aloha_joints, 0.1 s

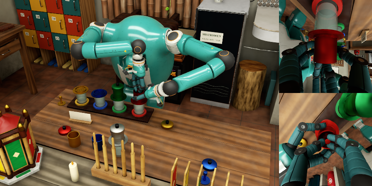R joints 121 22 -67 98 95 -97 -122, 372 114 923, 1 0 -100, -72 -70 -1, 2, tips 0 -8 145, 12 12 146, -12 10 145. L joints 88 84 -71 116 -33 58 2, 370 112 885, -35 -77 -54, 90 -43 1, 48, tips 0 33 145, 12 -33 146, -12 -31 146. Torso joints 384. Base. Camera 1580 525 1723, -80 -27 -54, -31 95 -2
[1.527, 1.461, -1.247, 2.027, -0.582, 1.006, 0.040, 0.38, 0.000, 0.033, 0.145, 0.012, -0.033, 0.146, -0.012, -0.031, 0.146, 2.109, 0.381, -1.175, 1.704, 1.657, -1.694, -2.123, 0.02, 0.000, -0.008, 0.145, 0.012, 0.012, 0.146, -0.012, 0.010, 0.145, 0.384, 0.000, 0.000, 0.000]

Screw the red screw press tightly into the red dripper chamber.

[1.526, 1.461, -1.246, 2.027, -0.583, 1.002, 0.037, 0.26, 0.000, 0.003, 0.134, 0.012, -0.008, 0.139, -0.012, -0.007, 0.139, 2.125, 0.394, -1.194, 1.712, 1.670, -1.672, -1.689, 0.00, 0.000, 0.016, 0.130, 0.012, -0.011, 0.135, -0.012, -0.010, 0.136, 0.384, 0.000, 0.000, 0.000]
